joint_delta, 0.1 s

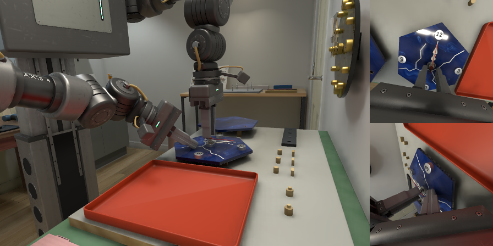R joints 54 18 -109 111 9 -54 -24, 429 75 55, 52 61 -60, -39 -45 -80, 0. L joints 95 11 -124 105 -56 -3 11, 458 111 79, 0 0 -100, 16 -99 0, 21. Torso joints 841. Base. Camera 737 -382 234, -57 79 -22, 82 57 -5

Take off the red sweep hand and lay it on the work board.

R499495503485474506518500 L492500497489503499491500 T499 B500500500
